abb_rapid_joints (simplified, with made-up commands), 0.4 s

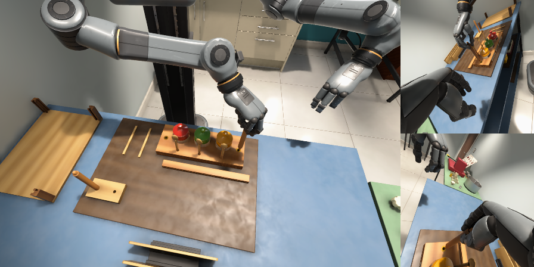R joints 68 0 -86 79 29 -52 61, 457 310 182, 7 7 -99, 64 76 10, 7, tips 16 32 123, 24 54 125, 6 57 125, -14 43 56. L joints -19 44 38 102 82 -91 -61, 355 551 189, 0 1 -100, -72 70 1, 32, tips 17 -23 123, 26 -71 124, 6 -71 124, -13 -40 66. Torso joints 814. Base. Camera 785 184 631, -55 -2 -83, -4 100 0
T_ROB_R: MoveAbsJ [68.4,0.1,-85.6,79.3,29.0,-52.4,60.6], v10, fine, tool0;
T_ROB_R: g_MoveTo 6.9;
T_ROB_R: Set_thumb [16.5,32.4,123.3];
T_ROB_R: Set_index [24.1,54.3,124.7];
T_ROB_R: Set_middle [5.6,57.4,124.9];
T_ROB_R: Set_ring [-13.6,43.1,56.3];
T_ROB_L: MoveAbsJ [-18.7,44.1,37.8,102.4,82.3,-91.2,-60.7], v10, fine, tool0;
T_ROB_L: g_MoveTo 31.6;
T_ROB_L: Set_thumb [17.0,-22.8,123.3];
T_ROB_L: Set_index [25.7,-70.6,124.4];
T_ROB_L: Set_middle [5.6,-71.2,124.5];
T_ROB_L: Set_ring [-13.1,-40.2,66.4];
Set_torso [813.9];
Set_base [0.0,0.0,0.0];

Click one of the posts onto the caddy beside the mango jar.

T_ROB_R: MoveAbsJ [68.2,0.2,-85.7,79.7,28.6,-52.5,60.9], v10, fine, tool0;
T_ROB_R: g_MoveTo 0.0;
T_ROB_R: Set_thumb [17.4,41.8,120.6];
T_ROB_R: Set_index [24.1,51.0,123.6];
T_ROB_R: Set_middle [5.6,51.5,122.6];
T_ROB_R: Set_ring [-13.5,43.1,56.2];
T_ROB_L: g_MoveTo 31.8;
T_ROB_L: Set_thumb [17.1,-22.0,123.8];
T_ROB_L: Set_index [26.1,-70.5,124.4];
T_ROB_L: Set_middle [5.6,-71.2,124.4];
T_ROB_L: Set_ring [-13.3,-40.7,66.6];
